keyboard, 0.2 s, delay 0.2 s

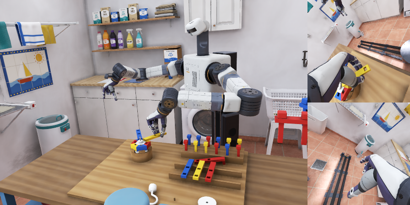R -334 419 1628, -2 100 -2, -80 0 59, 72, tips 16 -12 123, 15 105 123, 6 43 75, -10 40 66, -22 39 59. L -10 474 1097, -3 100 -1, 61 1 -79, 23, tips 14 -26 124, 23 -64 125, 6 -64 126, -10 -43 56, -22 -42 51. Base. Camera 570, -2 28 96, 100 8 0

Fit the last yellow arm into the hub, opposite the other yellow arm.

R> x1 L> z11 thumb 1 0 0 ring 0 0 4 little 1 1 3
